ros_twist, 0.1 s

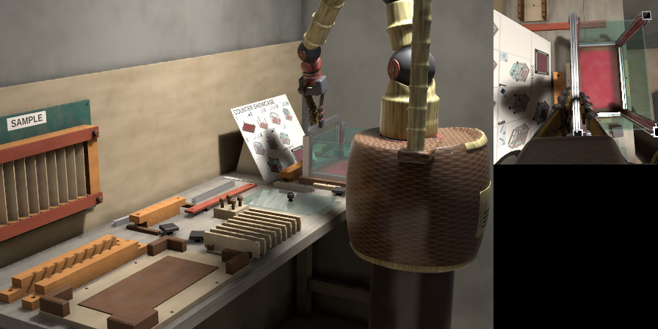R 467 -469 1064, -3 -29 -96, -99 10 0, 13. Base. Camera -380 1958 1556, 41 -88 -25, -91 -42 -1

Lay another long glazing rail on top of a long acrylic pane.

twist: {linear: {x: -0.004, y: 0.006, z: -0.021}, angular: {x: -0.01, y: -0.05, z: 0.00}}
gripper: {position: 0.000}
cmd_vel: {linear: {x: 0.000, y: 0.000}, angular: {z: 0.00}}
